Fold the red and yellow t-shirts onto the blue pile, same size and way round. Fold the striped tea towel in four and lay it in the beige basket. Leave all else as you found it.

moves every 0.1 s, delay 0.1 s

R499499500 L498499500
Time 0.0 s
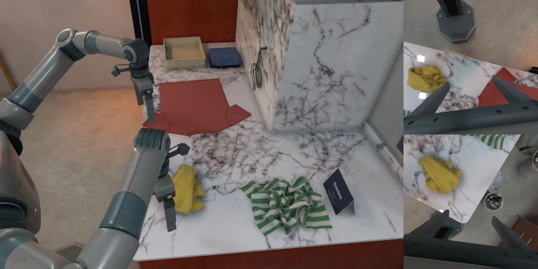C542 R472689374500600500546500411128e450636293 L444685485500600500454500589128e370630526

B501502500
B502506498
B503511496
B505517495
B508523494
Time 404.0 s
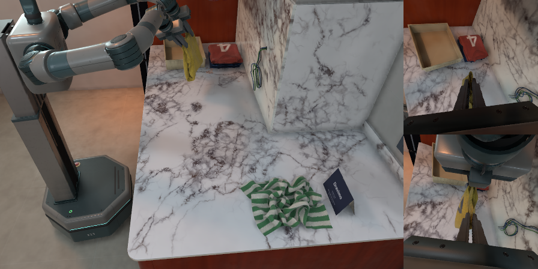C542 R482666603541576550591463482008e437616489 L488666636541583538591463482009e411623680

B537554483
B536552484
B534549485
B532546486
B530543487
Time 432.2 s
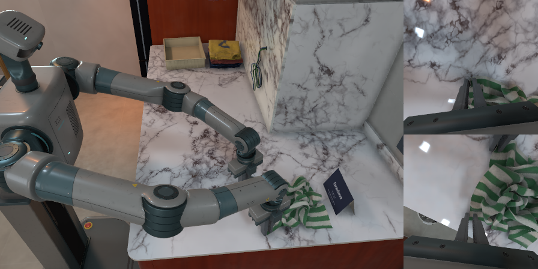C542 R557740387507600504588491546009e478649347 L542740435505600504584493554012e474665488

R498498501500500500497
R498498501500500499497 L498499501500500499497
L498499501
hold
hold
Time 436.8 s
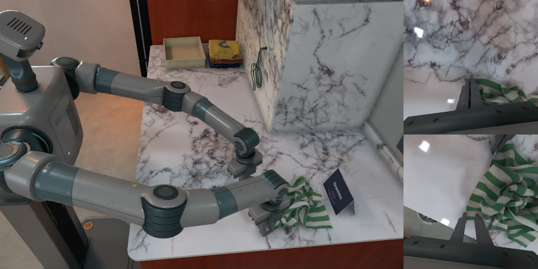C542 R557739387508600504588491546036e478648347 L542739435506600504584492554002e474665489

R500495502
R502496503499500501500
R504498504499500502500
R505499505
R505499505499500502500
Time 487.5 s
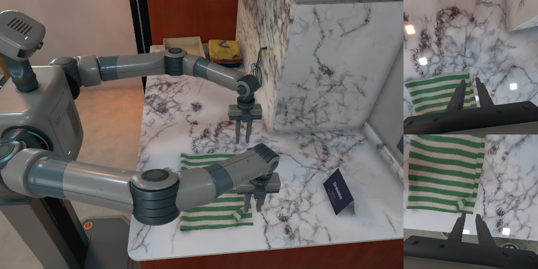C542 R543720396500600507600500505030e475631344 L543720482500600493600500505030e470652533

L499499501
hold
hold
L499499500
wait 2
R492501503499503500496 L499498500501497500536
R485503506498505500500 L498498499501494500500
R476506510497508500500 L498497497503491500500
R470508512496510500500e499491502 L497496496503488500500
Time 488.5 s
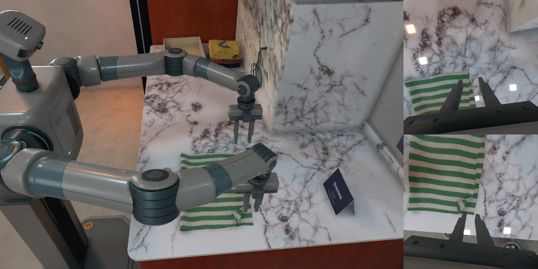C542 R541721398500600506600500502026e475630343 L543720481500600494600500509066e470651532

R468511513496512500500 L497495495504486501500
R469513512496512500500 L497495495504485501500
R471514510497512500500 L497496495503485501500
R473516508498512501500 L497497495502485500500
R475517506499512501500 L497497494501485500500
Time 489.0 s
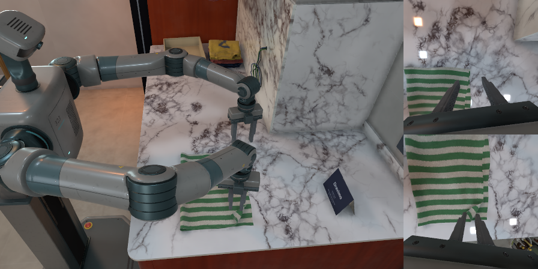C542 R528726402501600500599499484026e474627343 L542719479500600499596500529066e472650528

R477519505500512501500 L496496493501484500500
R482519504500511500500e502507502 L497496493500484500500
R487519503500509500500e503508504 L497496493500485500500
R495517501500506500500e504509506 L497496494500486500500
R501515499 L497496495500487500500
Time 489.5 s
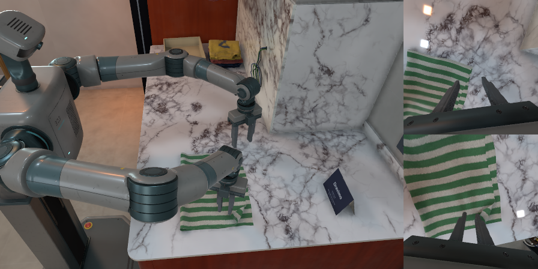C542 R521735404500600500595500469026e475629343 L542717476500600500586500551066e472650526

R508509496 L497497495500487500500
R512504494 L497497494500487500500
R517500491 L497498494500486500500
R521499489 L497498494500486500500e502498492
R523499488 L498498494500486500500
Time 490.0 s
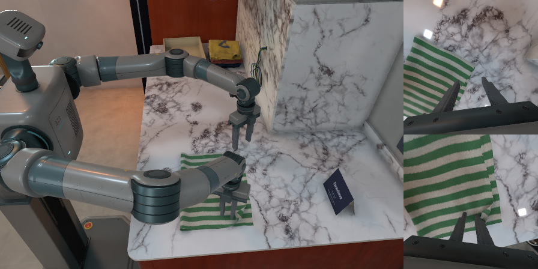C542 R525738402500600500594500467026e476632344 L541717474500600500574500567066e472649525

R524499487 L498498493500486500500
R524499487 L498498493500485500500
R524498488 L498498493500485500500
R524499488 L498497494500485500500
R524499487 L498498495500486500500
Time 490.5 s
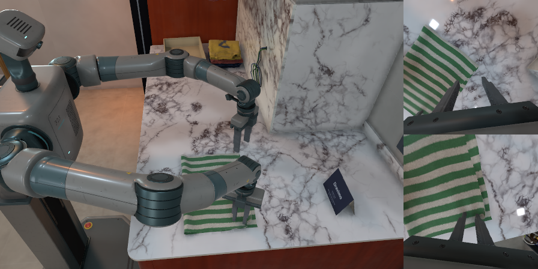C542 R536738396500600500594500467026e477636346 L541716471500600500558500582066e473649523

R525499488e506512515 L498498495500486500500
R524498488 L498498494500485500500
R520499491 L498497494500485500500
R515498493500501499500 L498497493500485499500
R509493497500505499500 L498497493500485499500
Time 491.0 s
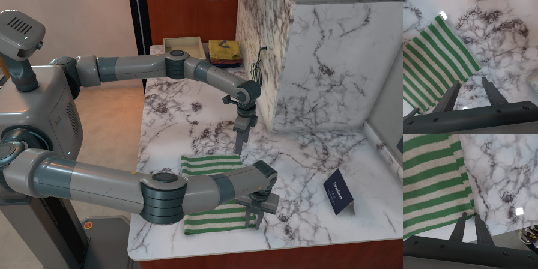C542 R547738391499600500594501467026e478640350 L541716468499600500538500592066e473649521

R505487499500510499500 L497498492500485500500e501498491
R502478501500513500500 L497498493500484500500
R501472501500514500500e501488506 L498498493500485500500
R500471502500513500500e500484506 L498497494500487500500
R499476501499510500500e501488507 L498498495499490500500
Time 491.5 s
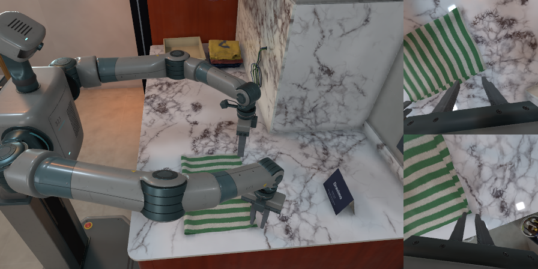C542 R549731391500600500588500453026e478636350 L540715465500600501517499599066e474647518

R499485502500506500500 L498499497499494500500
R499492501
L499499500500499500500
hold
hold
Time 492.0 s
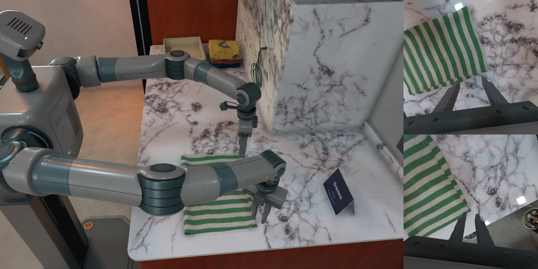C542 R549726391500600500585500447026e478633350 L540715464500600500509500600066e474648518

hold
R488496502499503500540 L498500498500499500500
R477494503499507500500 L498501495500498500500
R462490506500513500500 L498503490500497501500
R450488508500517500500e487475477 L498504486500496501500
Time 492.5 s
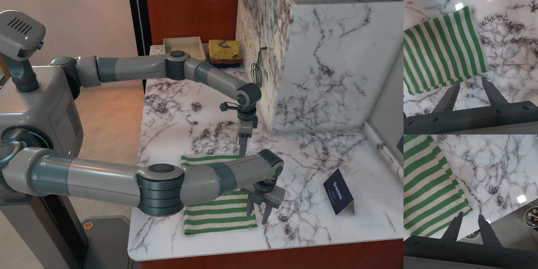C542 R545725392500600499582500443066e476630346 L540715462499600500508500600066e474648516

R443488511500519500500e486478475 L498506483500495502500
R442490515500520500500e487485477 L498507482500495502500
R442493518501520501500e490489483 L498508483500495502500
R444496521501520501500 L499508483500496502500
R444498525500521501500 L499508482500496502500
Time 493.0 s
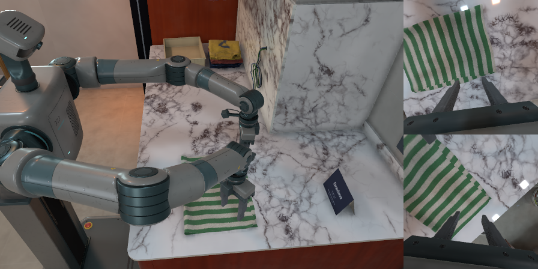C542 R522721397501600500562499422066e470620336 L540718455496600500501500600066e475650507

R444500529500521501500 L499508481500496502500
R445501533500520501500e502487514 L499509481500496502500
R448502536500520501500e505488521 L499510481500497502500
R453502539500519501500e508489527 L498512481500497502500
R458505541500519501500e511495532 L498513481500497502500
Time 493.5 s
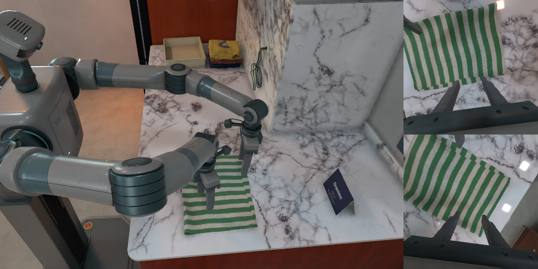C542 R499722410501600500536499407066e470614342 L540723447492600500495500600066e475653495

R464512543500517501500e514501538 L498517480500497502500
R469519545501515501500e515506541 L498519480500497502500
R477521540501512500500 L498518482500497502500
R483518532501509500500 L498514487
R490512520500506500500 L497508492
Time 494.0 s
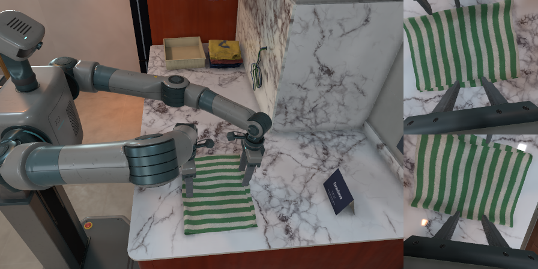C542 R486728427500600500514500401066e475615359 L541730438488599499491500600066e473657478

R495505510 L497503497
L497500500500500500500
hold
hold
hold
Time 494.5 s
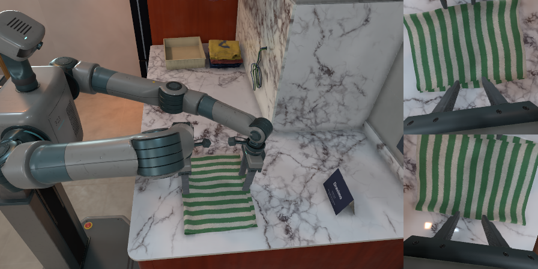C542 R484731431500600500510500400066e476616361 L541732436487599499490500600066e472657474

hold
hold
R498501501 L496500502
R498504502 L497502502
R498508502 L497506503500500499500
R498510503500501500500 L497508503500501499500
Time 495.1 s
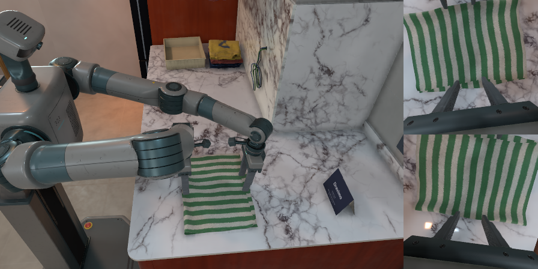C542 R484732431500600500510500401066e477617362 L541733436488599499490500600066e472658474

R499511503 L497509504
R499512503500501500500 L497509503500501499500
R499512502 L497509502
R499512501 L497509502
R499510501 L496508502500500499500
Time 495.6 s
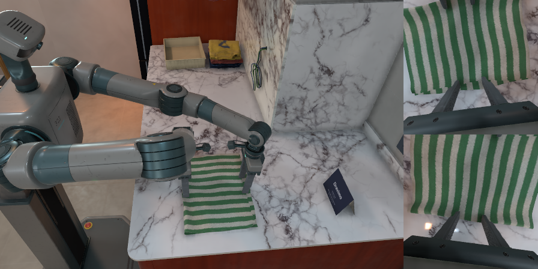C542 R484738432500600500509500400066e478621363 L541738437489599500491499600066e472661475

R499507500e503514498 L496506502
R499504501
hold
hold
hold
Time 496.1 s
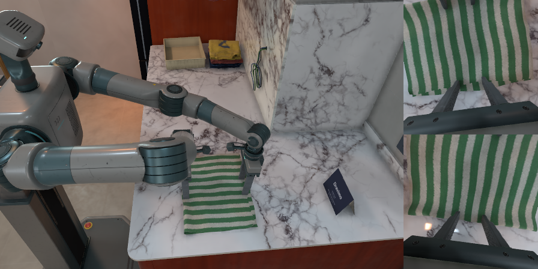C542 R484739432500600500509500400066e479624363 L541739437490599499491500600066e472661476

R499500500500500500497 L497501502500500500497
hold
L497501502500500500497
R499501500500500500497
L496501502501500500497
R499500500500500500497
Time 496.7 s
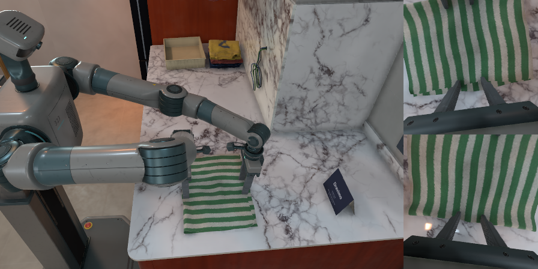C542 R484739432500600500509500400060e479624362 L541739437490599499492500600057e472661476

L496501502501500500497
R499500500500500500497
L497501502500500500497
R499500501500500500497
L497501502500500500497
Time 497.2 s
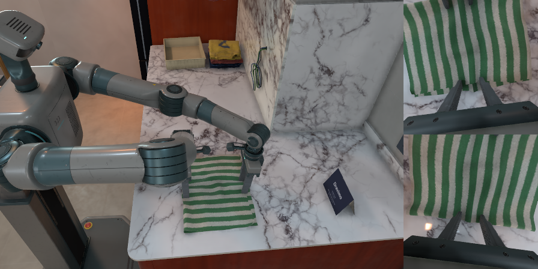C542 R484739432500600500508500400051e479624362 L541739437490599499492500600052e472661476

R499501501500500500497
L496501502501500500497
R499500500500500500497
L496501503501500500497
R498500500500500500497
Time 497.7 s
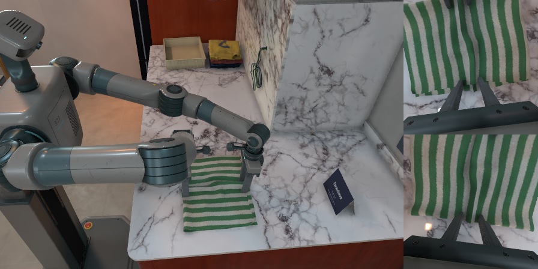C542 R484739432500600500508500400046e479624362 L541739437490599499492500600043e472661476

L497501503500500500497
R499501501500500500497
L497501502500500500497
R499501501499500500497
L497501502501500500497
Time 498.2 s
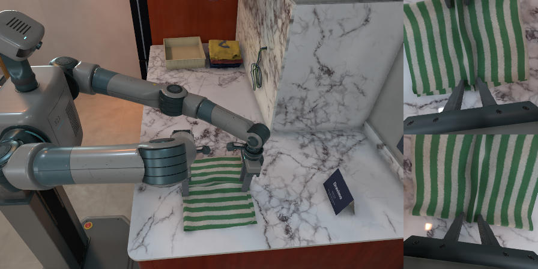C542 R484739432500600500508500400037e479624362 L541739437490599499492500600038e472661476

R499500500500500500497
hold
hold
hold
hold
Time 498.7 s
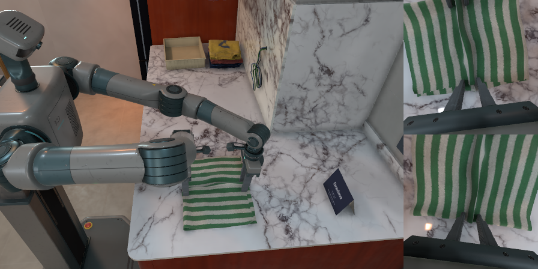C542 R484739432500600500508500400034e479624362 L541739437490599500492500600035e472661476

R499501501500500500494 L497501502500499500494
hold
R499501501500500500494 L496501502500500500494
hold
R499501500500500500494 L496501503500500500494
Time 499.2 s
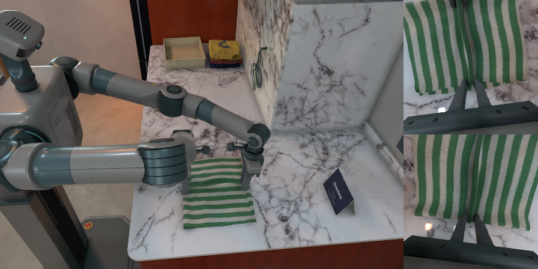C542 R484739432500600500508500400023e479624362 L541739437490599499492500600023e472661476

hold
R499501500499500500494 L497501503500500500494
L497501502
R499501501500500500495 L497501502501500500495
hold
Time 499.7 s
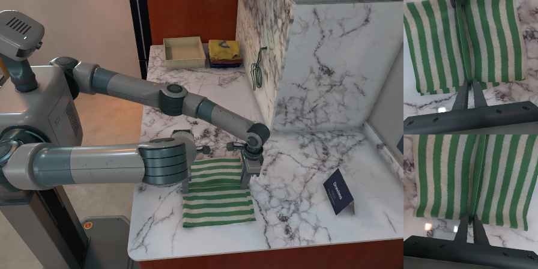C542 R484739432500600500508500400008e479624362 L541739437490599499492500600012e472662477

R498501500500500500497
hold
L497501502500500500496
hold
R498501500500500500497
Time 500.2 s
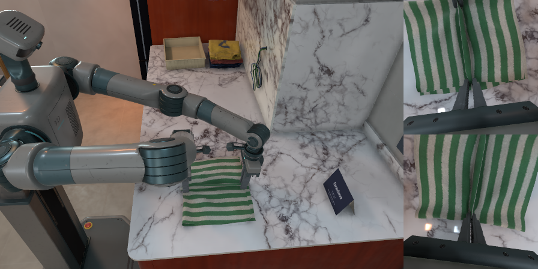C542 R484739432500600500508500400004e479624362 L541739437490599500492499600011e472661476

hold
hold
R498499500 L498499501
R498496500 L498497501
R498493500 L498493501500500499500
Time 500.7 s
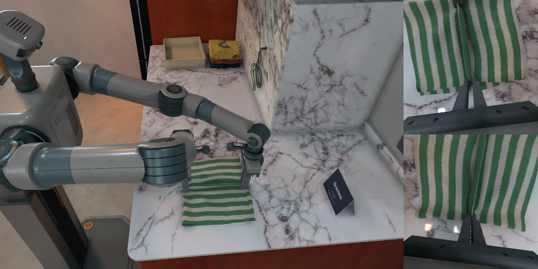C542 R484739432501600500508500400003e479623362 L541739437489599500492499600008e472661475

R498490500 L497490502500500498500
R498488501 L496487502500500497495
R498487501 L496486502
R499487501 L497487501500500497500
R499487501 L497487501
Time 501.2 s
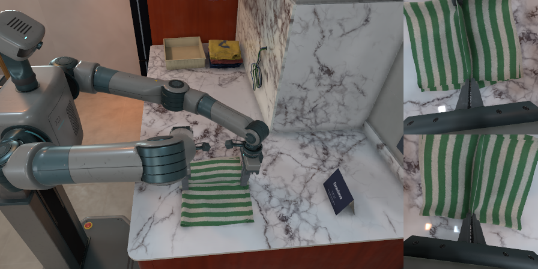C542 R484735432500600500508500400003e478621361 L541735437493600500492499600004e474659483

R499488500 L497488501500500497500
R499488500 L497488500
R499490500 L498489501499500498500
R499492501 L498491500
R499495501 L498494500500500499500
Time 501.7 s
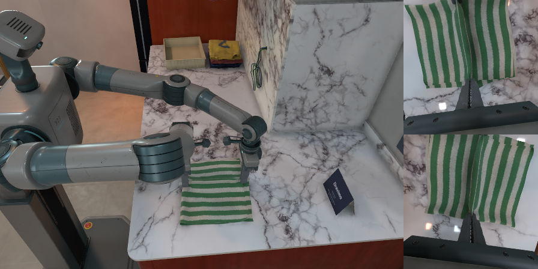C542 R484730432500600500508500400003e477618360 L540730437496600500492500600004e475657488

hold
hold
L498499501
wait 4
L498499502
hold
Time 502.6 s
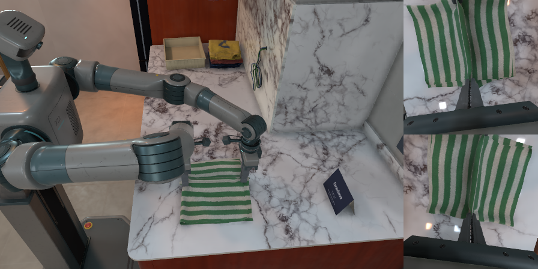C542 R484730432500600500508500400003e477618360 L540730437496600500492500600004e475657489

hold
L498499501
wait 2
R498495500e499497501 L498495501e499495497
R498490500e498494500 L498490501500500499500
R498483500e496489498 L498482501
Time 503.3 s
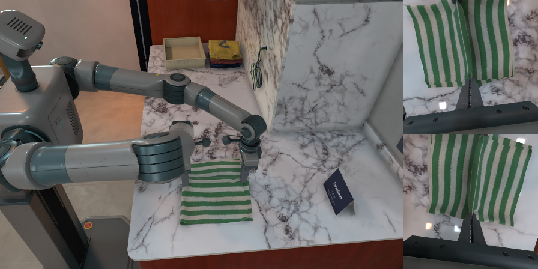C542 R484729432500600500508500400003e476616360 L540729437496600500492499600004e475655490

R498478500 L497477501500499498500
R499474500500499501500 L497474500
R499473500 L497473500
R499473500 L498473500500500499500
R498472500 L498472501
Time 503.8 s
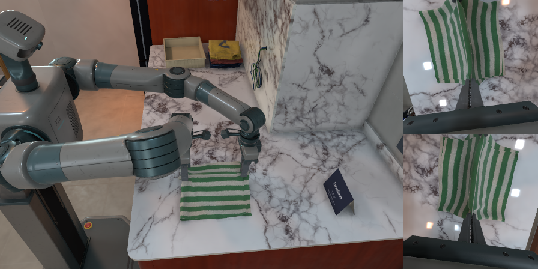C542 R484720432500600500509500400003e474610358 L540720437498600500491499600004e475650492

R498471501 L497471501500499498500
R498470501499499500500 L497469502
R498469501e493484498 L498468502500499498500
R499468500e492483497 L498468502500499498500
R499468500500499500500e492484496 L498468503
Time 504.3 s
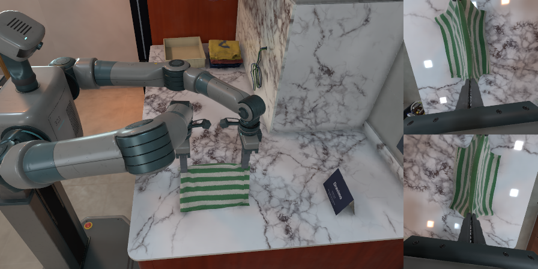C542 R483707432500600500510500400003e470603356 L540707437501600501490500600004e475643495

R498469501500498500500 L498469503500499499500
R498472501 L498472504499498499500
R499475500498497500500 L498474505499496498500
R500478499496494499500 L498477507497493497500
R502479497494490499500 L499479509495490496500e498490523
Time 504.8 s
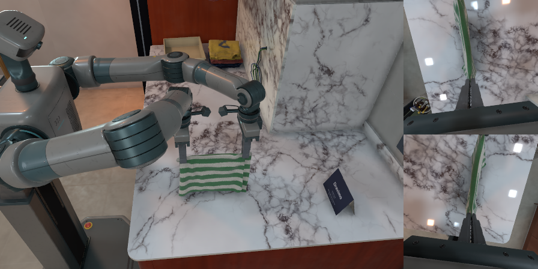C542 R483695431500600499513499401003e467597355 L540695439503600500487501599004e475637498

R503482495493488498500 L499481513494488495500
R505482493493488498500 L499482516493488495500
R507484491492488498500 L499484517493487496500
R508485490492487498500 L500485518493487496500
R509487490492487499500 L500486518493487496500
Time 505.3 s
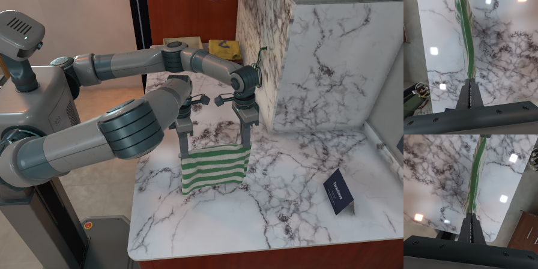C542 R486688429503599489530489405003e466594357 L540688444511599492470511595004e474634512

R510488490492487498500e498494508 L500487518493487496500
R510489491492488498500e498493508 L500489517494487495500
R510490492493488497500 L500490516494487495500
R510490494493488496500 L499491516495487494500
R511491494494487495500 L499491515495487494500
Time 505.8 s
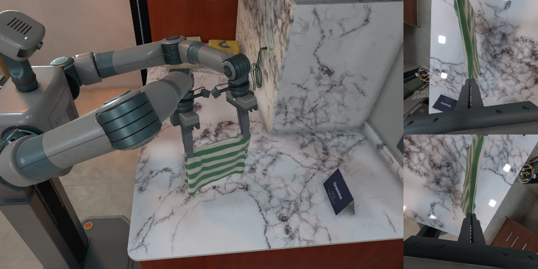C542 R491683425509598480546478414003e464591360 L540683452520597486453522586003e471633526

R512492494494487495500 L500492514495487494500
R513492494494488495500 L500492514495487494500
R514492494494488495500 L500492514496487493500
R515492495494488495500 L500493514496487493500
R516493495494488495500 L500493514496487493500e494498517
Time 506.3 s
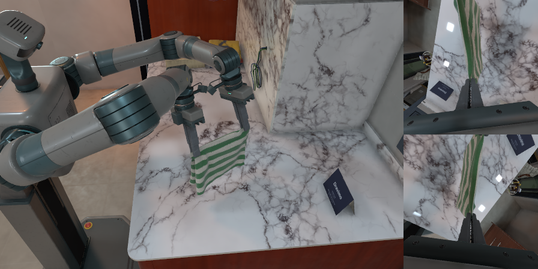C542 R497680422520594474559467426003e464589362 L541680458533593485440532573003e468634536

R517494495494488495500 L500494514496487494500
R518495496494488495500 L500494513496487494500
R518495496494487495500 L500495513496487494500
R519496496494487495500e500499504 L499496513496487494500
R519497496494488495500 L499497513496487494500
